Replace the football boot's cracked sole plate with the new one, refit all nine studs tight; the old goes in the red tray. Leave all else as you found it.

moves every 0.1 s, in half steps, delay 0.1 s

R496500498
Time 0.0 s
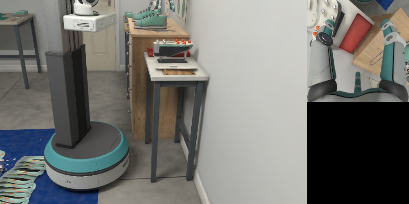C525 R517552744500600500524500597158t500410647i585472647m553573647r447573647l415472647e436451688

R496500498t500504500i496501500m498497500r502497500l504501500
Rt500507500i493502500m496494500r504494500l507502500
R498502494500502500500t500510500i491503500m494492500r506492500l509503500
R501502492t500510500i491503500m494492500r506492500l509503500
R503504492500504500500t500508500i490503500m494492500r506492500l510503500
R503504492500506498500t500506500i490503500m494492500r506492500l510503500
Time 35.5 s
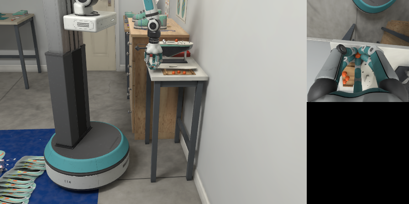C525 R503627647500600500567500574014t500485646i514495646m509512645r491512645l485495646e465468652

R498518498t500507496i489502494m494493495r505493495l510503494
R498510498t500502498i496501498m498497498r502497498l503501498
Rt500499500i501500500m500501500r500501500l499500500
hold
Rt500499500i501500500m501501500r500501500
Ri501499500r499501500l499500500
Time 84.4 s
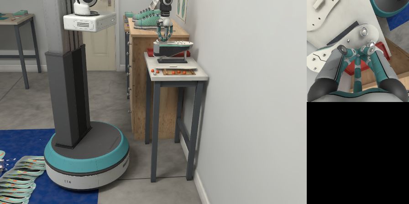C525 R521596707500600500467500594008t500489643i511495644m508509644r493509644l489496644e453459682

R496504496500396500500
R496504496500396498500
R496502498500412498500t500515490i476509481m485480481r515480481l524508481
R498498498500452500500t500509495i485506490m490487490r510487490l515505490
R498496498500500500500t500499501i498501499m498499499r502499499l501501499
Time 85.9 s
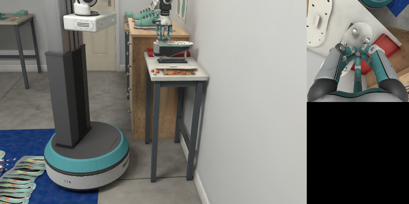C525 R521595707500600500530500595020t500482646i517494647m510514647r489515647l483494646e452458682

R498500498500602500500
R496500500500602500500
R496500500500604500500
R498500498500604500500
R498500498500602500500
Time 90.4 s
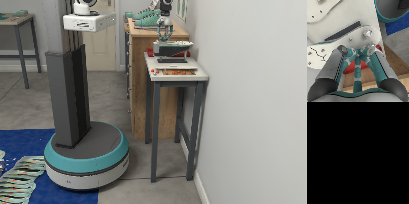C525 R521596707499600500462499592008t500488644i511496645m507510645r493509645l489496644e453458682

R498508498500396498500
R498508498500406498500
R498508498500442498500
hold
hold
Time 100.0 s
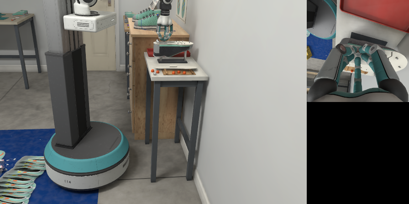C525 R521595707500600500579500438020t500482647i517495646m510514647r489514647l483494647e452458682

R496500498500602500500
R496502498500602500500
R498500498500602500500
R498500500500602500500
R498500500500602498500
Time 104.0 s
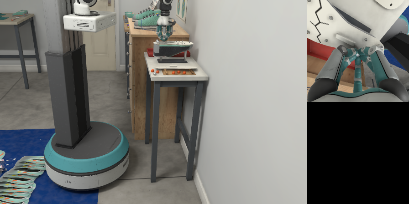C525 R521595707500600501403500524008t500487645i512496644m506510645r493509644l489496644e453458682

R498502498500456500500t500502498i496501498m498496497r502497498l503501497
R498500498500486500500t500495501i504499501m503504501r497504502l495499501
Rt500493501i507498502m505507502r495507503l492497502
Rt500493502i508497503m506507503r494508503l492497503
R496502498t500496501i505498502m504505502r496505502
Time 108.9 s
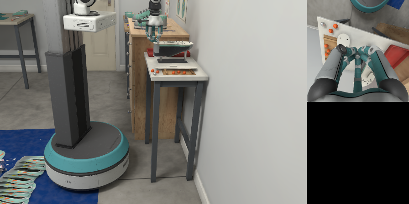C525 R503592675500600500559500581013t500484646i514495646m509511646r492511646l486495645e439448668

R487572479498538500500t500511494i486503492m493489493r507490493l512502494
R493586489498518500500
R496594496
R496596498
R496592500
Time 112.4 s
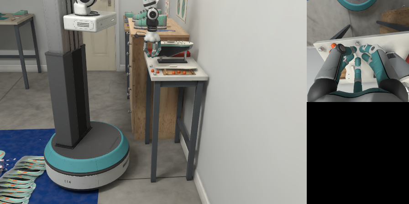C525 R501611670501600500581499558021t500481646i519494647m511515647r489515647l482494647e453456667

R502430506500530502500r500500501
R505452512500554500500
R509466519500576500500m501501500
R508478523502590500500
R508486525502596500500
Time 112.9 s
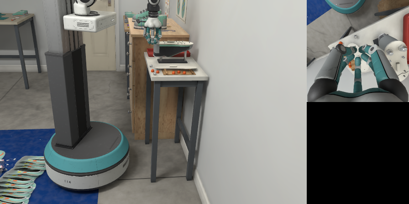C525 R502592673500600500598500522019t500482646i517494647m510514647r490514646l483494647e439448667

R508492525500598500500
R508496525500598500500
R508498525502600500500
R508498523502600500500
R508500525500598500500
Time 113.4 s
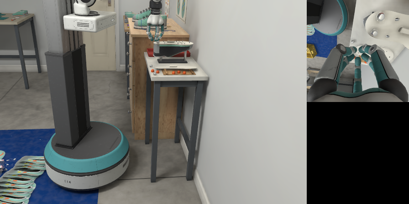C525 R505590681500600500576500435019t500482646i517494647m511514646r490514646l483494647e439448670

R508502525500598500500
R506502524500598500500
R508500523500598498500
R508500523500598498500
R508500525502598500500
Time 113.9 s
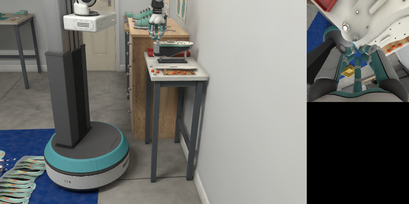C525 R508590688500600499493499400019t500482646i517494647m511514646r490514646l483494647e441450673

R508502525502596500500
R507506521500588500500
R503512516500570500500
R503518512500552498500
R502524506500532498500
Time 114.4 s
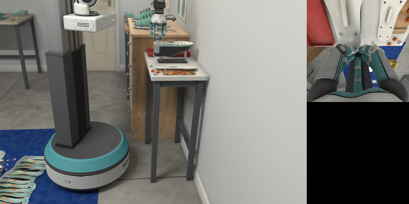C525 R511591694499600500422500438019t500482646i517494647m511514646r490514646l483494647e444451675

R498526502500514500500
R496522500
R498516498t500502500i498501500m499499500r501499500l502501500
R498510498t500501500i499501500r500499500l501500500
Rt500505497i492503496m495494496r505494496l506501497
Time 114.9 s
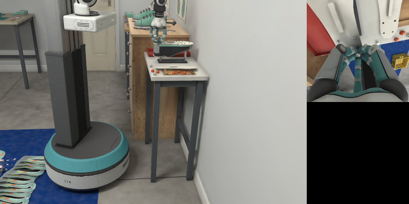C525 R511597696500600500413500450019t500483647i516494647m510514646r490514646l485496646e448454677

R496506498
hold
Rt500502499r503495497
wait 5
R496504498500458500500
R498504498500414500500
R498504498500398498500l505502497
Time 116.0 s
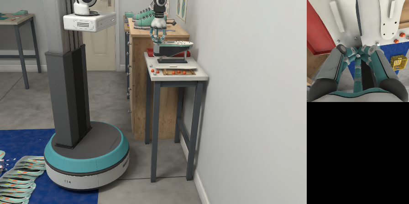C525 R511597696500600500420500440014t500485645i515495646m509513645r491512645l487495645e448454677

R496504498500396498500m498495497r504496497l505503497
R496504498500394500500
R498504498500394500500m498495498
R498504498500396500500i494501497r504497498
R496504498500396500500
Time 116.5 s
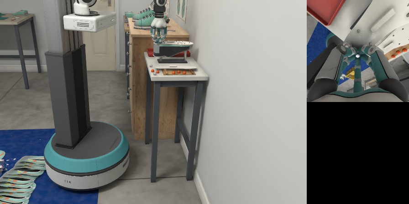C525 R511597696500600500504500400014t500485645i514495646m509513645r490512645l486496645e448454677

R496502498500396500500
R496502498500396500500l505503497
R496502498500396500500
R496502498500396500500
R496502498500396500500
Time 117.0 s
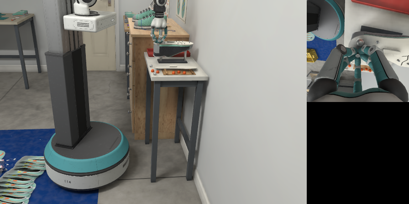C525 R511597696500600500589500455014t500485645i514495646m509512646r491512645l487496645e448454677

R496500498500396500500
R496502496500396500500
R496502496500396500500
R496502498500396500500m497496497l504503498
R496502498500396500500
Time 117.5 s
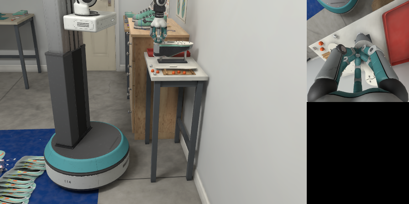C525 R511597696500600500592500539014t500485645i514495646m509512645r491512645l487496644e448454677

R498502498500396500500
R498502498500396500500r504496497l504503498
R496502498500398500500m497497498
R496502496500398500500
R498502496500396500500
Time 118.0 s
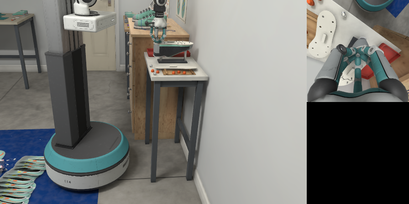C525 R511597696500600500519500598013t500486645i514495646m509511645r492512645l487496645e448454677

R498502498500396498500
R496504498500398498500r503496498
R496504498500398500500
R498504498500396500500l504503497
R498502498500416500500t500501500i497500499m499498499r502498499l503502499
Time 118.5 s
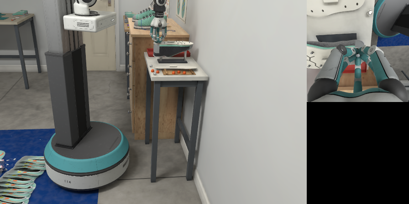C525 R511596696500600500430500571012t500486645i513495645m509512645r492511645l487497645e448454677

R496498498500458500500t500501500i499500500m500499500r500500499l501500500
R496494498500508500500t500499500i501500500m500501500r500501500l499500500
R496494496500558498500i500500499m500501500r500501500
R496496496500590498500m500501500r500500501
R498498498500602500500t500501500m500499500
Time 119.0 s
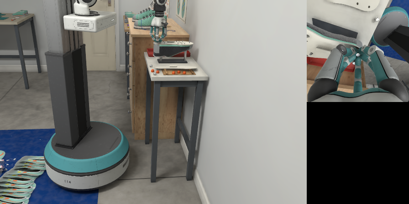C525 R511596696500600500418500557013t500485645i514495645m509512645r492512645l486497645e447453677

R498500500500602500500t500501500m500499500r500499500l501500500
R498500500500602500500t500500501i502500501m500500501r499500500l500499501
R498500498500602500500t500498501m501502501r499501500l498499501
R498500498500602500500t500497501i503499501r499502501l497499501
R496502498500602500500i502499501m501502501r499502501l497499501
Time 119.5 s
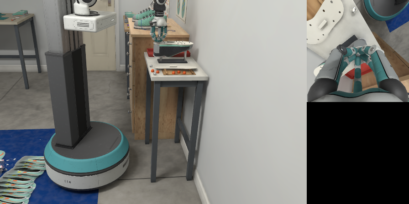C525 R511595696500600500500500600014t500485646i515495645m509512646r491512645l486496645e446453677

R496500498502602500500r499502501
R498500498502604500500l499499501
R498500498500604500500
R498502498500602500500
R496500498500602500500
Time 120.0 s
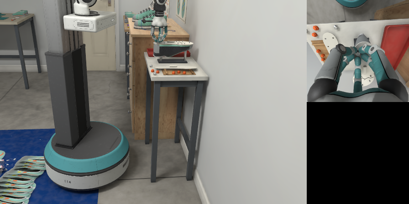C525 R511595696500600500583500556018t500483646i516494646m510514646r490514646l483495647e447453677

R496500498500602500500
R496500498500602500500
R498502498500602500500
R498502498500602500500
R498500498500602500500
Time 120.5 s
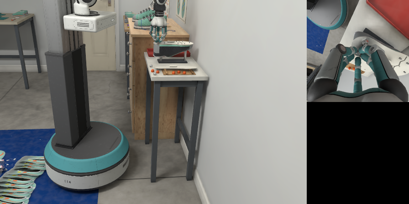C525 R511595696500600500593500463018t500483646i516494646m510514646r490514646l483495647e447453677

R496500498500602498500
R496500498500602498500
R496500500502602500500
R498500500502602500500
R498500498500602500500
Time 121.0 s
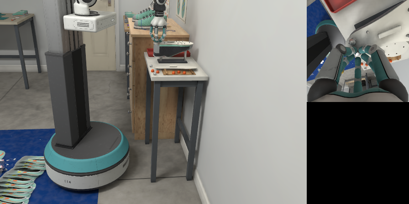C525 R511595696500600500522500402018t500483646i516494646m510514646r490514646l483495647e447453677

R498500498500602500500
R496502498500602500500
R496502498500602500500
R496504498500600500500m500499500r500499500l501500500
R498506498500568500500t500501500i499501500l502501499
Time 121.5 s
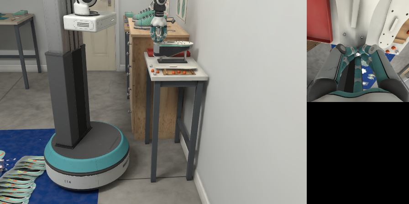C525 R511595696500600500432500427018t500483646i516494646m510514646r490514646l483495647e447453677

R498510498500524500500t500505498i493503496m495493496r505493496l508503496
R498508498500470500500t500500501i500500501m499500500r501500500l501500500
R496504498500424498500t500500501m501501501r499501501l499499501
R496502498500402498500t500504498i495501497m497495497r504495497l506502497
R498502498500396500500i493502496m496494496
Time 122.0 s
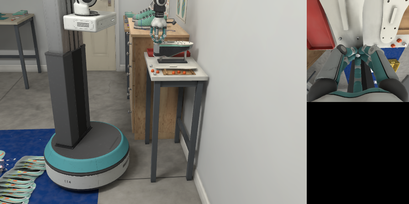C525 R511597696500600500429500429016t500484647i516495647m509513646r490513646l485494646e448454677

R498502498500396500500t500506497i492503496m494492496r506493496l509504496
R498502498500396500500l508504496
R496502498500396500500i495502498m495494497r506493496l508505496
R496502498500398500500t500504498i496501498m496495497r505494496l507505496
R496502498500398500500
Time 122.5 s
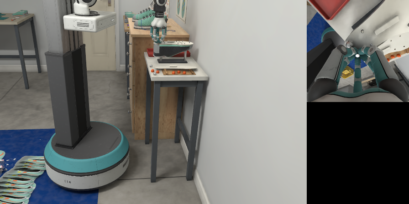C525 R511596696500600500520500402013t500485646i513496645m508511646r491512646l486494646e448454677

R496502498500398500500r504494496
R496502498500398500500m495495496
R496504498500398500500
R496504498500398500500
R496502498500398500500
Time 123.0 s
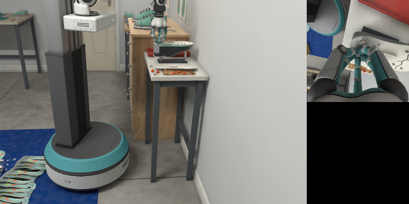C525 R511596696500600500595500470013t500485646i513496646m508511646r491511646l486494646e447454677

R496502498500398500500
R496502498500398500500
R496502498500396500500
R496502498500396500500
R498502496500398500500
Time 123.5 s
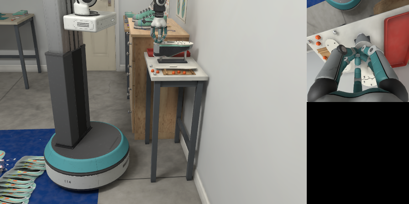C525 R511596696501600500584500554013t500485646i513496646m508511646r491511646l486494646e447454677

R498504496500398500500
R496504498500398500500
R496502498500398500500
R496502498500398500500
R498504498500398500500
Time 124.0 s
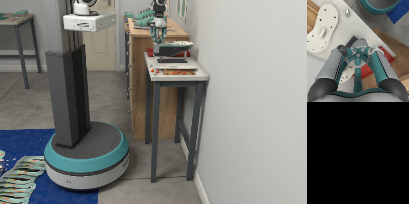C525 R511596696500600500494500600013t500486646i513496645m508512646r491512646l487495646e447454677

R498502498500398500500
R496502498500398500500i496500499m494495496l507505496
R496504498500398500500
R496504498500410498500
R496504498500448498500
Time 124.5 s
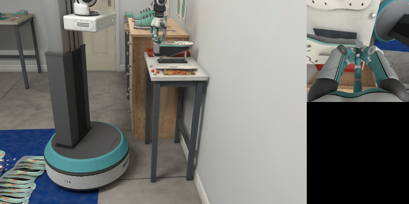C525 R511596696500600500420499559013t500486646i513496646m508512646r491512646l487495646e448454677

Rt500503499i496500498
hold
hold
R498500498t500502499i498500499m497496498r503496498l505504497
R498496498500508500500t500501500i499500500m499499500r501499500l501501500
R498494498500544500500t500499500i501500500m500501500r500501500l499500500
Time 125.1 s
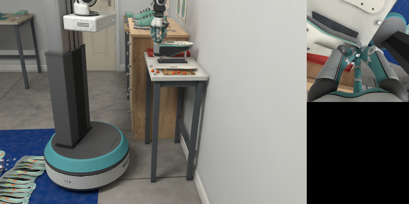C525 R511596696500600500408500539012t500486646i513496646m508512646r491511646l487495646e447454677

R496496498500582500500i501500500m501501500r499501500l498499500
R496498498500600500500t500498500i502500500m501501500r498502500
R498498498500602500500t500498500i502499500m501502500r499501500l498499500
R498500498500602500500i502499500m502502500r499501500
R498500498500602500500r499501501l498500501
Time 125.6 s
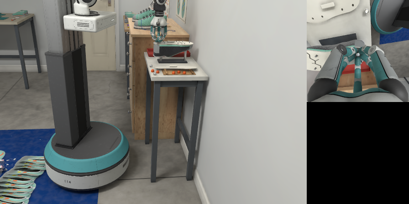C525 R511595696500600500456500590016t500484646i515495646m508513646r490513646l485495646e446453677

R496500498500602500500t500499501
R496500498500602500500i501500501m501500501
R496502498500602500500t500499500r500501500
R498502498502602500500
R498500498502602500500
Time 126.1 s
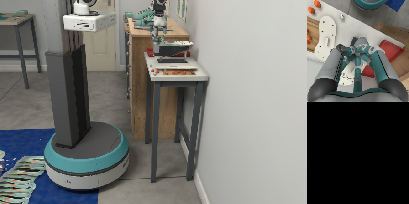C525 R511595695500600500549500587019t500482647i517495647m511514647r489514647l483495647e446453677

R498500498500604500500
R498500498500604500500
R496502498500602500500
R496500498500602500500
R496500500500602500500
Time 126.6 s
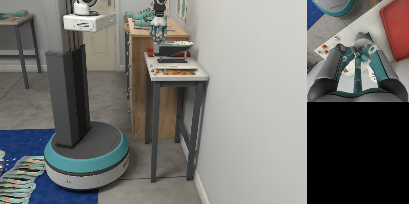C525 R511595695500600500600500509020t500482646i517495647m511514647r490514646l483495647e446453677

R498500500500602500500
R498502498500602500500
R496502498500602500500
R496500498500602498500
R496500498500602498500
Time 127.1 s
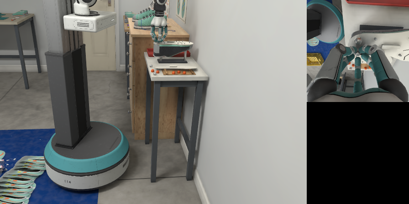C525 R511595696500600500556500417020t500482646i517495647m511514647r490514646l483495647e446453677

R498500498500602500500
R498500498502602500500
R498500498500602500500
R496500498500602500500
R496502498500602500500
